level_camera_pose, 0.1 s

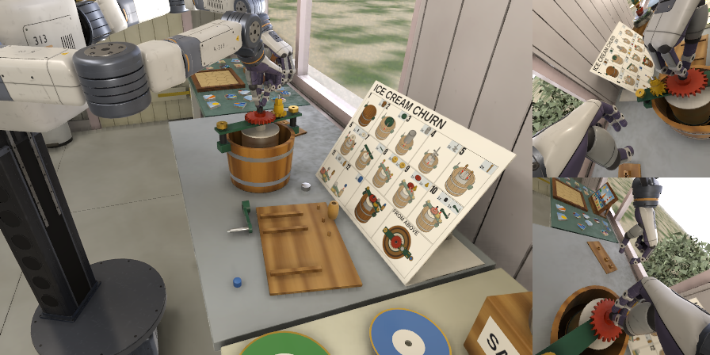R -19 334 911, 0 100 0, 47 0 88, 0, tips 15 40 125, 24 53 126, 6 53 125, -10 40 66, -21 39 60. L 31 330 1084, 0 100 0, -84 0 54, 34, tips 15 -22 124, 24 -71 125, 6 -71 126, -10 -40 66, -22 -39 59. Base. Camera 1341, 0 53 85, 100 0 0
R495584478500600500547500588000t500500500i500500500m500500500r500500500l500500500 L508582521500600500416500554034t500500500i500500500m500500500r500500500l500500500 B500500500

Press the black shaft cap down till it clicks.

R495585478500600500547500588001t501507498i498496498m500497498 Ll500500499
